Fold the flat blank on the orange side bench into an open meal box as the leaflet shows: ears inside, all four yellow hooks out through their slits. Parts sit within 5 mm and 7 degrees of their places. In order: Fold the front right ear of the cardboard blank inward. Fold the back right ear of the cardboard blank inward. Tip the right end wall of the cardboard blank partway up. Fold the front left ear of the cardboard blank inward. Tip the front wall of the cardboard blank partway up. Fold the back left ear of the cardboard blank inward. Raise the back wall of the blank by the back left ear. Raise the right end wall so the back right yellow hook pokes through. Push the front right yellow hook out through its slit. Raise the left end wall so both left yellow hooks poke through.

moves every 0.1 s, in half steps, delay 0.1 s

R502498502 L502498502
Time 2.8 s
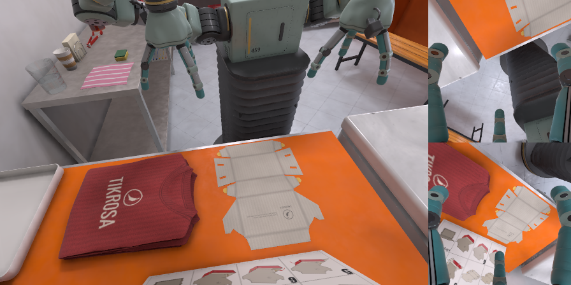C547 R472563361500600500599500516142t500418647i571541647m429541647e421528403 L572566365500600500401500484142t500582647i571459647m429459647e630518403

Le496492504
Le493478513
Le488462521
R502496504 Le483454527
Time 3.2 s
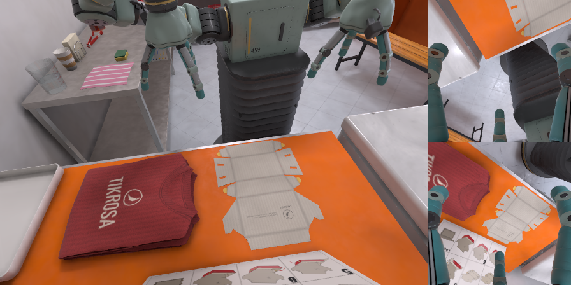C547 R472563361500600500599500516142t500418647i571541647m429541647e421529403 L572566365500600500401500484142t500582647i571459647m429459647e629515405

Le481454528
hold
Le489480513
hold
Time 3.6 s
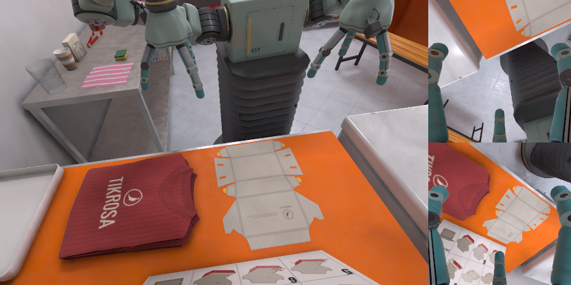C547 R472563361500600500599500516142t500418647i571541647m429541647e421529403 L572566365500600500401500484142t500582647i571459647m429459647e627509408

hold
hold
hold
B499500494
B496501479
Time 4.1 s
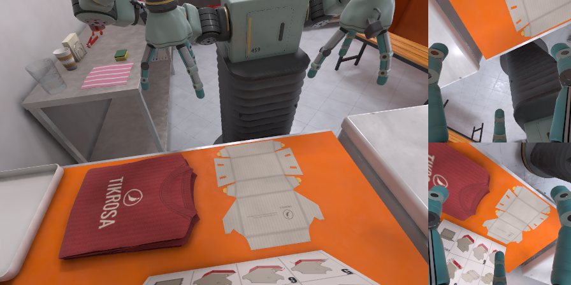C547 R472563361500600500599500516142t500418647i571541647m429541647e421529403 L571566364500600500401500484142t500582647i571459647m429459647e626508409

B493501461
B491502445
B489502435
B488503431
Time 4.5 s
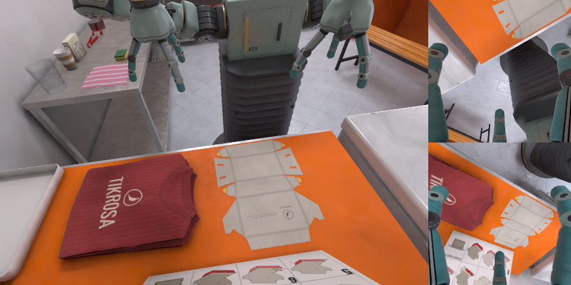C547 R457563375500600500600500502142t500418647i571541647m429541647e413529424 L556566365500600500400500498142t500582647i571459647m429459647e617508401

B489503435
B491502446
B493501461
B496500480
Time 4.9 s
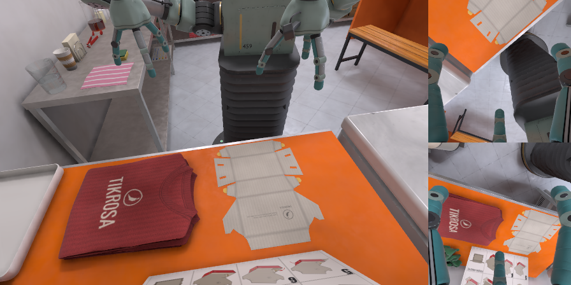C547 R444563392500600500599500488142t500418647i571541647m429541647e408529444 L541565367500600500401500512142t500582647i571459647m429459647e607508395

hold
hold
hold
hold
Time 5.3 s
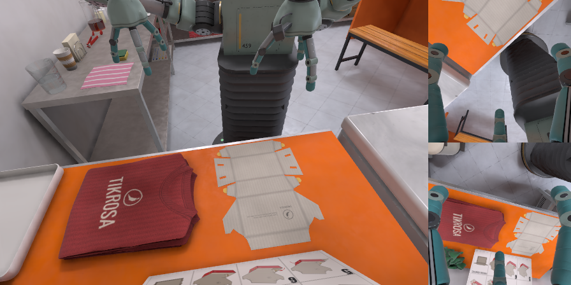C547 R442563394500600500599500486142t500418647i571541647m429541647e407529449 L539566367500600500401500514142t500582647i571459647m429459647e604508393

hold
hold
hold
hold
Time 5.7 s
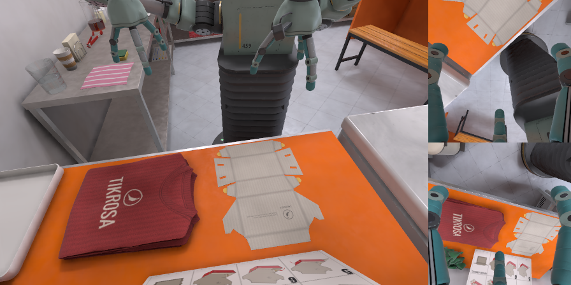C547 R442563394500600500599500486142t500418647i571541647m429541647e407529449 L538566368500600500401500514142t500582647i571459647m429459647e604508393

Lt500497500i497502500m503502500
Lt500495501i492504502m508504502
Lt500474507i479512506m521512506
Lt500469507i479512505m521512505
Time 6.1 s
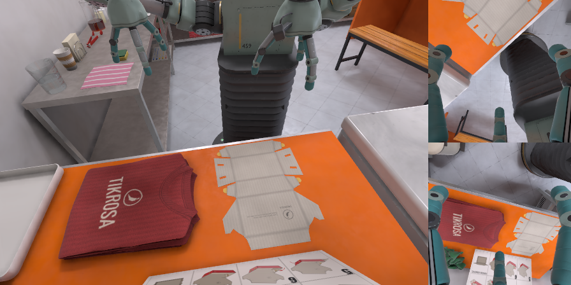C547 R442563394500600500599500486142t500418647i571541647m429541647e407529449 L539566367500600500401500514128t500573649i562464649m438464649e604508393

Lt500469504i479512503m521512503
Lt500469500i479512501m521512501
Lt500469497i479512499m521512499
Lt500470494i481511498m521512497
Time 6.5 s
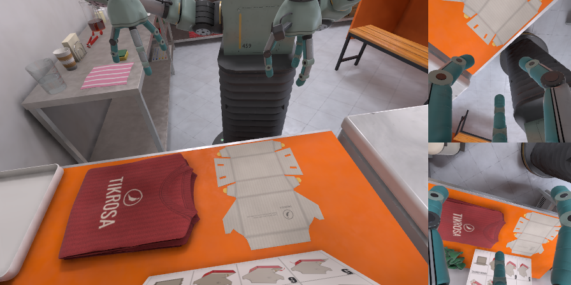C547 R442563394500600500599500486142t500418647i571541647m429541647e407529449 L539566367500600500401500514067t500535653i539478652m461478652e604508393

Lt500480494i482510497m520512495
Li484509497m519511493
Lt500497498i485509496m519511491
Li489507497m518510490
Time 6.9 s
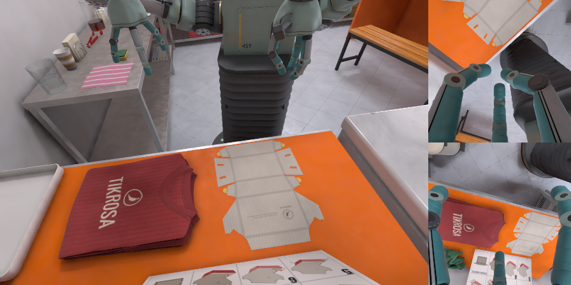C547 R442563394500600500599500486142t500418647i571541647m429541647e407529449 L539566367500600500401500514010t500510647i515491649m489494645e604508393

Lm517510488
Lm516509487
Lm515509486
Lm514509486
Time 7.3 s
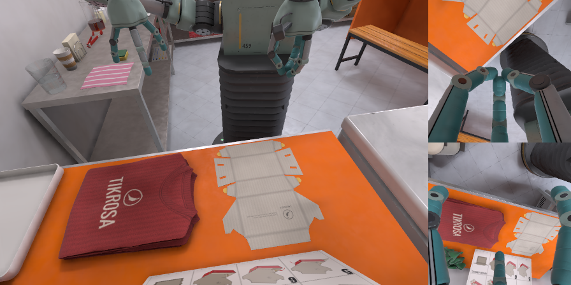C547 R442563394500600500599500486142t500418647i571541647m429541647e407529449 L539566367500600500401500514004t500511647i510495648m507504632e604508393

L504496504m508505488
L506496505m505503491
Lm503502492
Lm502501492
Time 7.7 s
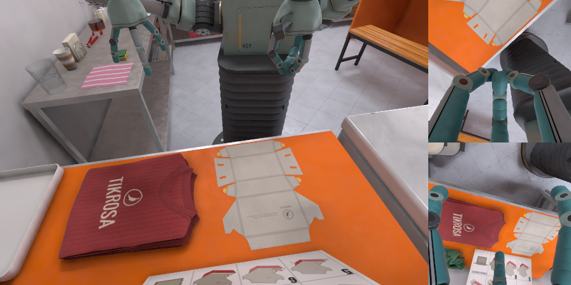C547 R442563394500600500599500486142t500418647i571541647m429541647e407529449 L539565368500600500401500514009t500510647i509495647m515509620e605508393

Lm501501493
Lm501500493
Lm501500494
Rt500502500i495497501m505497501 Lt500499500
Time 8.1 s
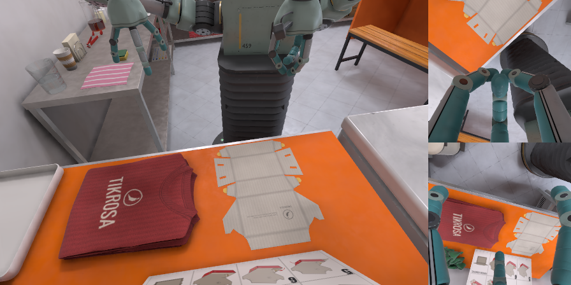C547 R442563394500600500599500486142t500418647i571541647m429541647e407529449 L539565368500600500401500514010t500510647i509495647m517510610e605508393

Rt500519506i480489506m520489506 Lt500498499m500500498
Rt500531508i479488506m521488506
Rt500531506i479488504m521488504 Lt500498498
Rt500531502i479488501m521488501 Lt500498498
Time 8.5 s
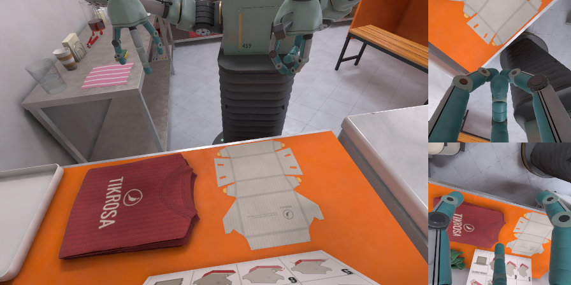C547 R442563394500600500599500486096t500447654i550529653m450529653e407529449 L539565368500600500401500514009t500508645i509495647m517510608e605508393

Rt500531498i479488499m521488499 Lt500498498
Rt500530496i479488498m521488498 Lt500498498
Rt500523494i481489497m520488496 Lt500498498
Rt500514494i483490496m520488494 Lt500498498
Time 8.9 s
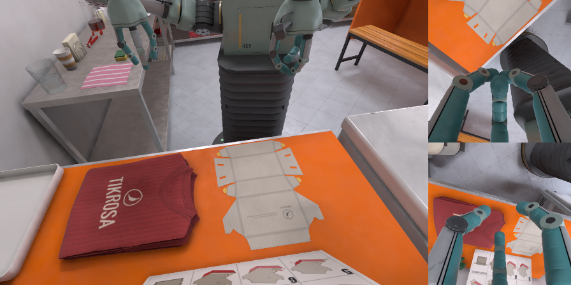C547 R442563394500600500599500486040t500480652i528516652m472516652e407529449 L539565368500600500401500514008t500507643i509495647m517510608e605508393

Ri484491496m519489492 Lt500498498
Ri489493497m518489490
Rm518490489 Lt500498499
Rm516491487
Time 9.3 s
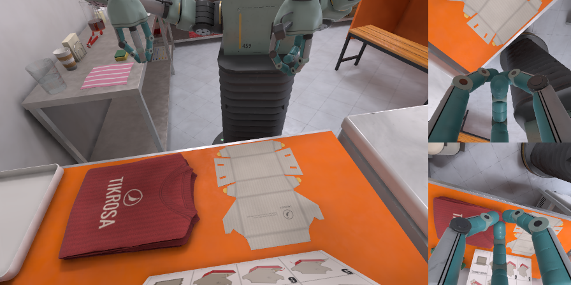C547 R442563394500600500599500486001t500490647i510505647m497502641e407529449 L539565368500600500401500514007t500505642i509495647m517510608e605508393

Rm516491486
Ri498500499
Rm511493488
R504496504m505497491
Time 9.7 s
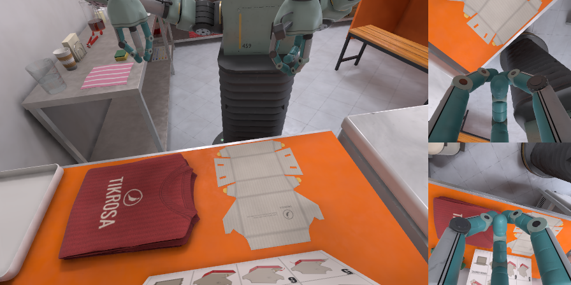C547 R442563394500600500599500486006t500490647i509505647m511494629e407529449 L539565368500600500401500514007t500505642i509495647m517510608e605508393

R506494505m503498492
Rm502499493
Rm502499493
Rm501499493
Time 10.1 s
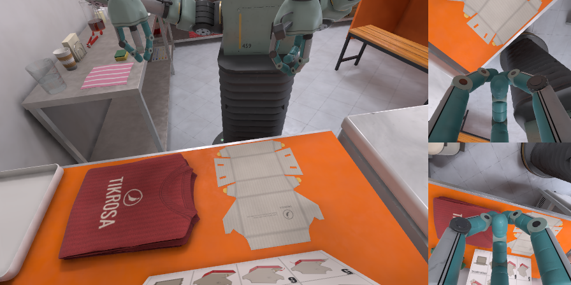C547 R443562394500600500599500486009t500490647i509505647m515491619e407528449 L539565368500600500401500514007t500505642i509495647m517510608e605508393

Rm501499493
Rm501500493
R504498500 L502500502500498500500
R519510492498492502500t500502499 L498514496498486502500
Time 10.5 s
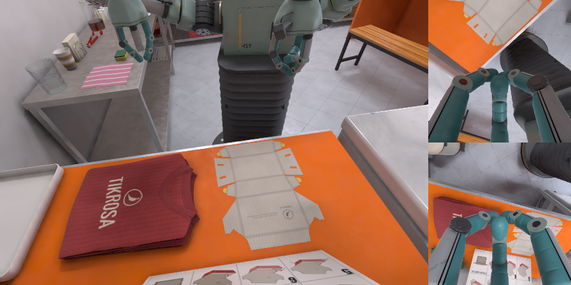C547 R443562394500600500599500486010t500490647i509505647m517490610e407528449 L539565368500600500401500514007t500505642i509495647m517510608e605508393

R538526479496480502500t500502498m500500499 L495536487498470504500
R566548462494466503500t500502498 L490564475495450506500
R585566446491454505500t500502498 L489586467495432508500
R598578439489446507500t500502498 L487598465495422510500
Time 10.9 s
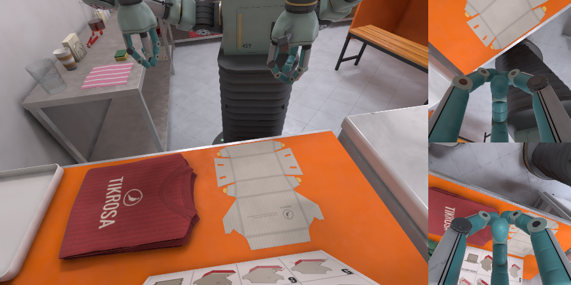C547 R451569389499600497600502501009t500493644i509505647m517491608e409530442 L537574364498600498400498490007t500505642i509495647m517510608e605513390

R602584437489440507500t500502498 L487602467495416512500
R602586439489438507500t500502498 L487600469497416512500
R600588441489434509500 L488596473497416514500
R596592443487430511500t500502499 L488594477499416514500
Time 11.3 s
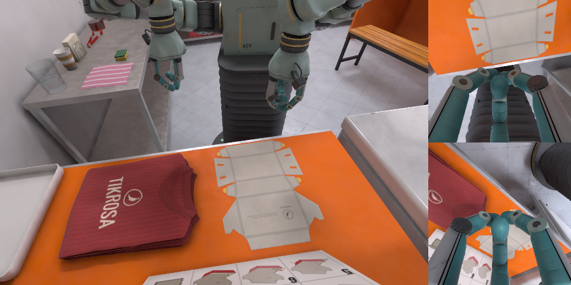C547 R465582379496600492595506531008t500494643i509505647m517491608e414534431 L535589359495600495413493451007t500505642i509495647m517510608e605520385

R594596444487426515500t500502499 L490594479499416514500
R589602446486422517500 L492594481501414516500
R587606450488418521500 L494592483501414516500
R578610455488414525500t500501499 L495588486500416518500
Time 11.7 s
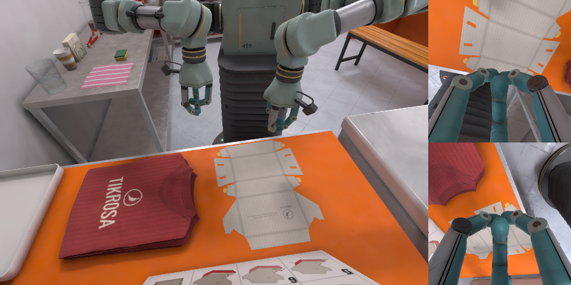C547 R480599369493598483572517567007t500495642i509506647m517491608e423540416 L533605355490599491447487416007t500505642i509495647m517510608e605531380

R570610460489410527500 L497586490502416518500
R555608469489410529500 L499584492502420518500
R542604478491414529500 L498582496504424516500
R527590488492438523500 L498574498503446512500
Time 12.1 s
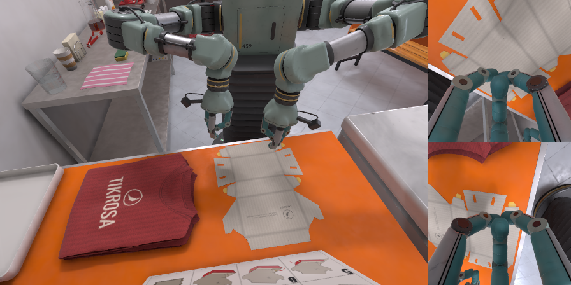C547 R492617362489596473527529592007t500495642i509506647m517491608e433547405 L532620352486598486492485401007t500505642i509495647m517510608e607542376

R514576495 L498564500
R506548499 L500542502
R502524500
L500504502
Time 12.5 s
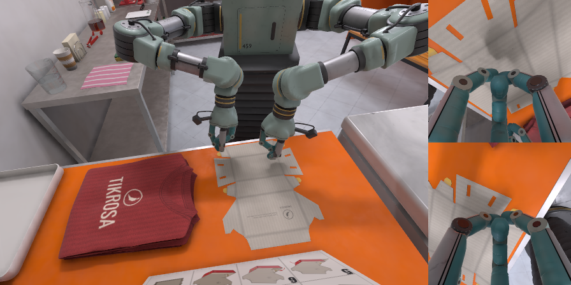C547 R494630360488594468505533594007t500495642i509506647m517491608e438554401 L532631352484598485511486402007t500505642i509495647m517510608e607551374

hold
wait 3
R498498500 L498496502
hold
hold
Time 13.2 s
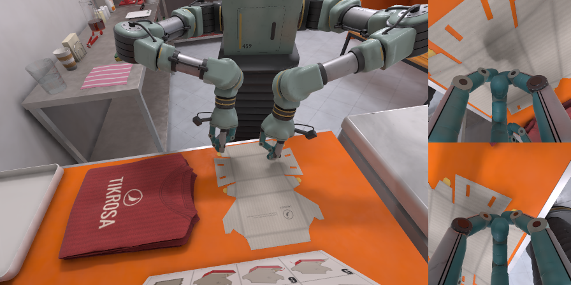C547 R494630360488594468505533594007t500495642i509506647m517491608e438554401 L532631352484598484511486402007t500505642i509495647m517510608e607552374

hold
R500496502
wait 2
R500504502 L500510500e490506497
R500512502 L498520500
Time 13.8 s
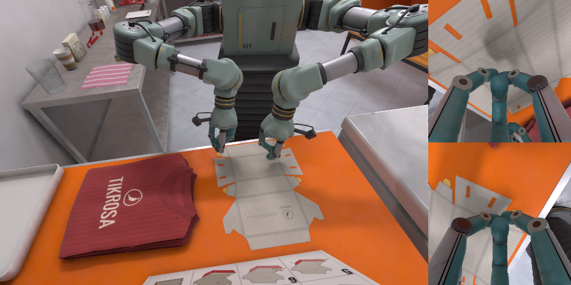C547 R494630360488594468505533594007t500495642i509506647m517491608e437554401 L531631352484598484511486402007t500505642i509495647m517510608e607552374

R498516500 L498526500
R498516500 L500524500
R500510500 L502520500
L502518502
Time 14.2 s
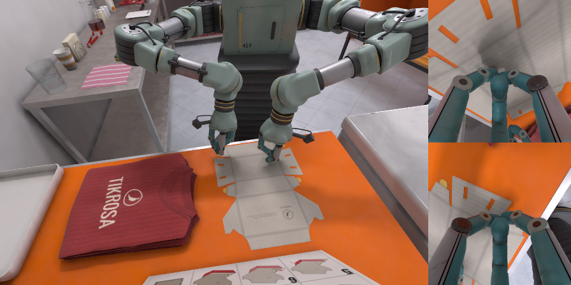C547 R494632360488594468505533594007t500495642i509506647m517491608e437555401 L531635351484598485511486402007t500505642i509495647m517510608e605553373

L502518502
L500518502
R500498502 L500516502i501500500
Li503499502
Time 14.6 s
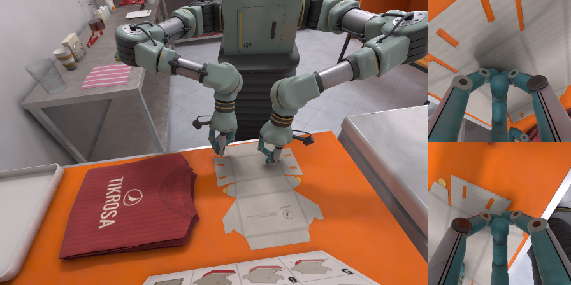C547 R494633360488594467505533594007t500495642i509506647m517491608e438556401 L531637351484597484511486402006t500505642i507496645m517510608e605555373

Li505498503
Li506498504
Li505499504
Li504500504
Li503501504
hold
R500502500 L500516500i505500504
R500506500 Li507499505
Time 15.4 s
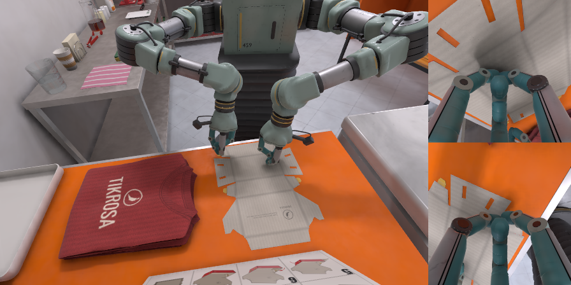C547 R494633360488594468505533594007t500495642i509506647m517491608e438556401 L531637352484597484511486402006t500505642i507496646m517510608e605555373

R500512502 Li509498505
R500518502 Li511497505
R502518502 L498518500i513496506
R504514500 Li514495506
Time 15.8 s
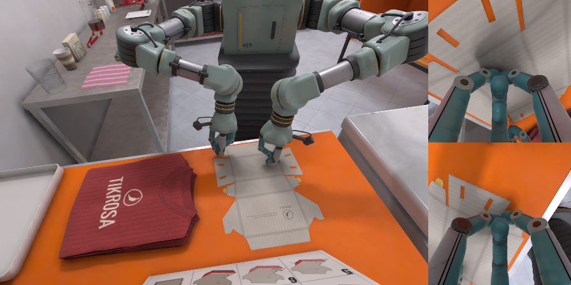C547 R494635360488594468505533594007t500495642i509506647m517491608e438558400 L531637351484597484511486402006t500505642i507496646m517510608e605555373

R506506501 Li515495506
R508502503 Li515495506
R510500503
R512498505e515492493 Li514495506
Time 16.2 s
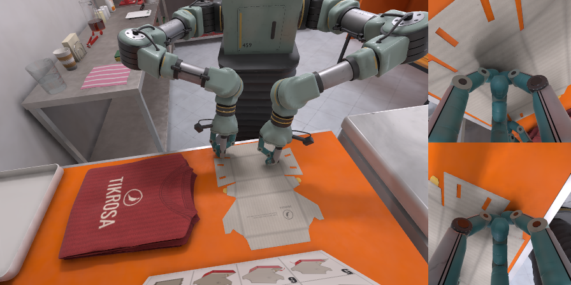C547 R495637360488594468505533594007t500495642i509506647m517491608e439559400 L531637351484597484511486402006t500505642i508495645m517510608e605555373

R510498503e511492495 Li513496506
R508496503i498499499e506496497 Li511497505
R506490503i494500498e504496498 Li509497505
R506484503i491500497 Li508498505
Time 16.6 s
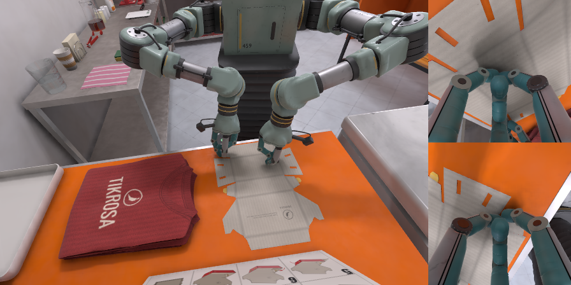C547 R496637361488594467505533594008t500496641i512505648m517491608e440558399 L531637351484597484511486402006t500505642i508496645m517510608e605556373

R508480503i488500496 Li506499504
R510478503i485501494 Li505500504
R516476503i482501493 Li504500504
R518478504i481502491 Li502500503
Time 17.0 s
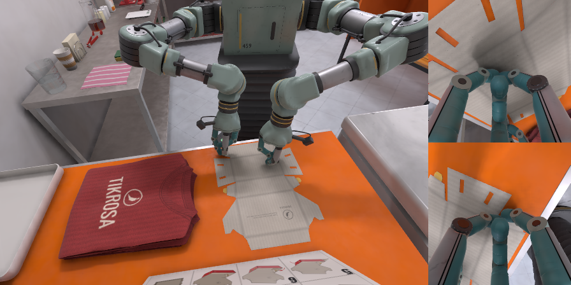C547 R497633361487594467506533594007t500496641i511504648m517491608e441555399 L531637351484598484511486402006t500505642i508496645m517510608e605556373

R514482503i480502490
R502490500i481502490 Li502500503
R484504495i488500494
R473516491i506497502
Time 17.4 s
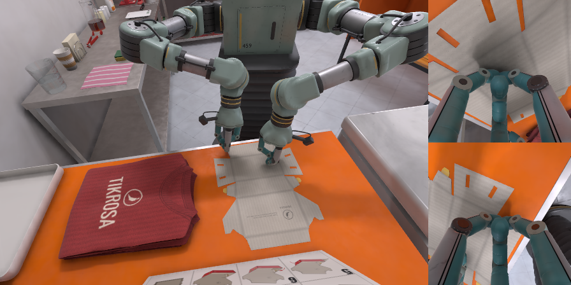C547 R498631361488594467505533594007t500496641i494509640m517491608e441554399 L531637351484597484511486402005t500505642i506496645m517510608e605556373

R472528493i513497506 Li504500504
R484534497i513497506 Li505500504
R498528502i510498505 Li505500504
R510514503 Li506499505
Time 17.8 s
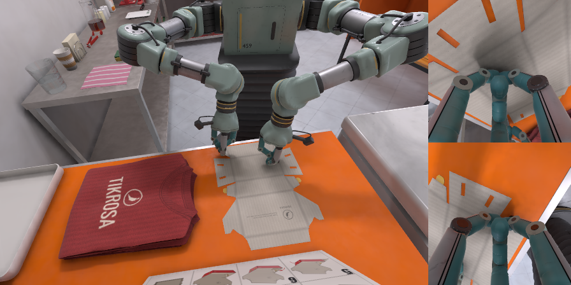C547 R495635360488594468505533594006t500494642i503507645m517491608e439557400 L531637352484597484511486402006t500505642i507496645m517510608e605556373

R514500505i504498501 Li507499505
R512492505 Li508499505
R508486503498502498500i501499500 Li510497505
R504482502496502496500 Li512497506
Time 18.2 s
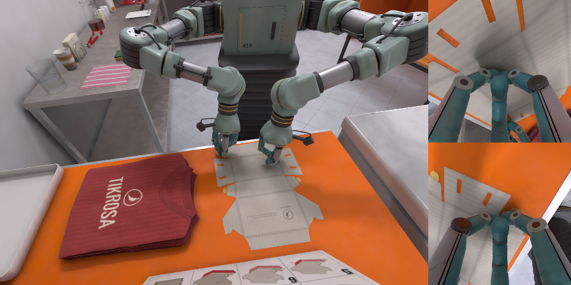C547 R497636361488594467505533594007t500495642i508506647m517491608e440557399 L531637352484597484511486402006t500506642i507496645m517510608e605556373

R504480502493504493500 Li513496506
R504480504493504491500 Li513496506
R508482505491504491500 Li514495506
R512484505493504491500 Li514495506
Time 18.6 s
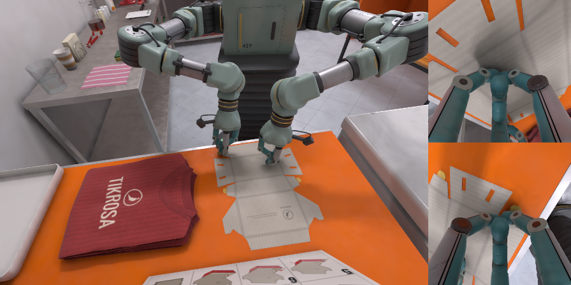C547 R497633361491593464509536593007t500495642i508506647m517491608e438557400 L531637351484597484511486402006t500505642i508496646m517510608e605556373

R516486505493502493500
R515488507493502493500 Li513496506
R515490507493502493500 Li512496506
R515494507 Li511496506
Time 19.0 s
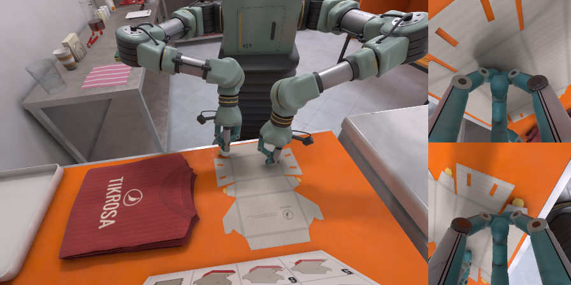C547 R499631362494592461511540591007t500495642i508506647m517491608e438557400 L531637351484597484511486402006t500505642i508496645m517510608e605556373

R518498506496502496500 Li510497505
R518500506 Li509497505
R518502506 Li508497505
R516504505 Li507498505
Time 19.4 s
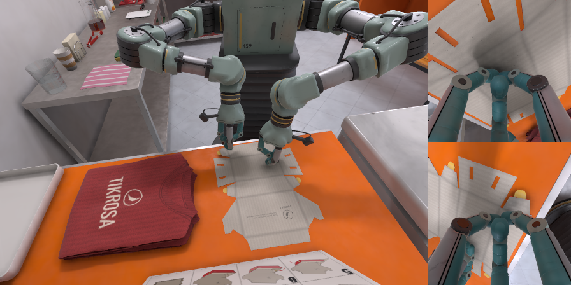C547 R503630363496591458514542590007t500495642i508506647m517491608e439558400 L531637351484597484511486402006t500505642i508496645m517510608e605556373

R514506505
R512508503 Li506499505
R510510503
R508512503 Li507499505
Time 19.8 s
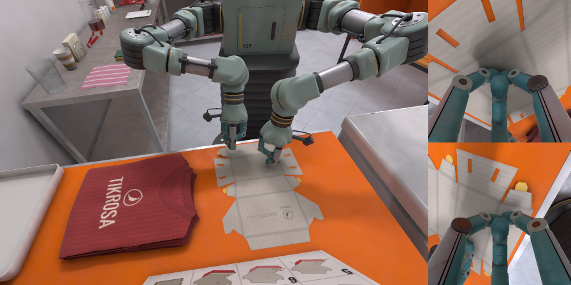C547 R505631364496591458514542590007t500495642i508506647m517491608e441558399 L531637351484597484511486402006t500505642i507496645m517510608e605556373

R504510502 Li508498505
R502508502 Li509497505
R500506500 Li510497506
R500502500 Li511496506
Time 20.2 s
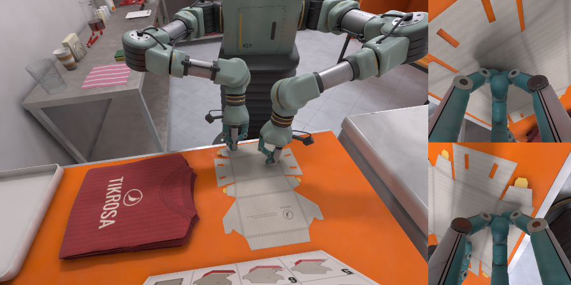C547 R506633364496591458514542590007t500495642i508506647m517491608e442560398 L531637351484597484511486402006t500505642i507496645m517510608e605556373

R500494500 Li512496506
R502486500 Li513496506
R504480500502500502500 Li513495506
R504474498 Li514495506
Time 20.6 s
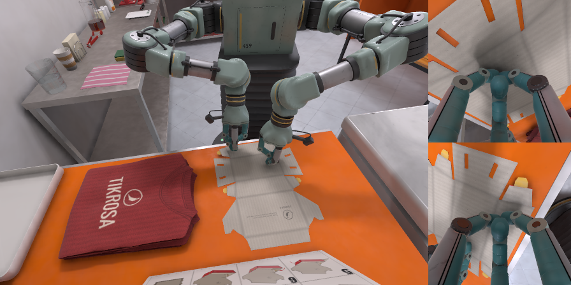C547 R506633364496591458514542590007t500495642i508506647m517491608e442559398 L531637351484597484511486402006t500505642i507496645m517510608e605556373

R501466494506498505500
R495460487506498505500 Li513496506
R492468479506506505500 Li511496506
R489478469502516502500 Li511497505
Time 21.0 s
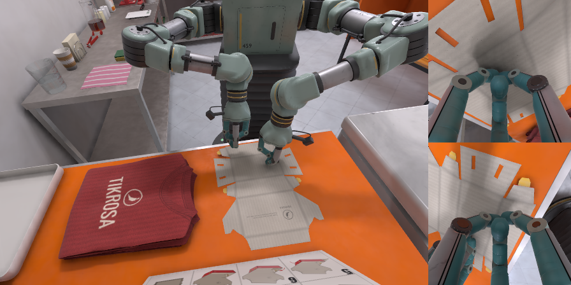C547 R506628363494592460512540591007t500495642i508506647m517491608e443556398 L531637351484597484511486402006t500505642i508496645m517510608e605556373

R485492446502524500500 Li510497505
R479496422500526500500 Li509498505
R475502403500526500500 Li508498505
R471504397498526500500 Li506499505
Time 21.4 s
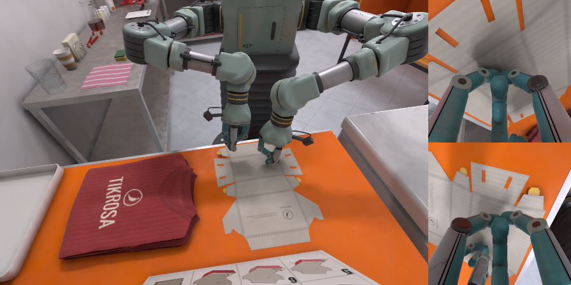C547 R504626356489592463521539590007t500495642i508506647m517491608e445554397 L531637351484597484511486402006t500505642i508496645m517510608e605556373

R472508395498524500500
R471512397496524500500 Li505500504
R471520399496526500500 Li506500504
R474528407496526500500 Li507499505
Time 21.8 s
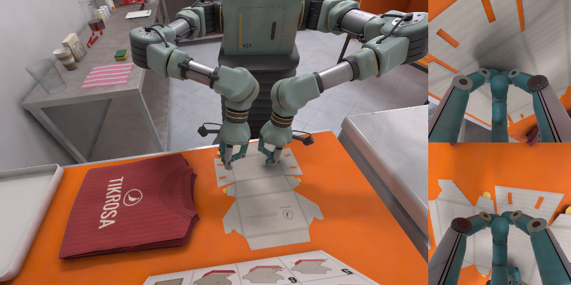C547 R499627336484592464536539585007t500495642i508506647m517491608e451558394 L531637351484597484511486402006t500505642i507496645m517510608e605556373

R480532430496526500500
R488532455496522500500 Li508499505
R494522479 Li509498505
R497512492 Li510498505
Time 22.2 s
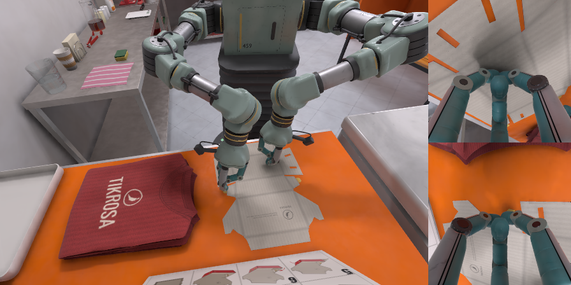C547 R496633325479591466547540578007t500495642i508506647m517491608e457563391 L531637351484597484511486402006t500506642i507496645m517510608e605556373

hold
Li511498506
hold
Li511497506
hold
Li512497506
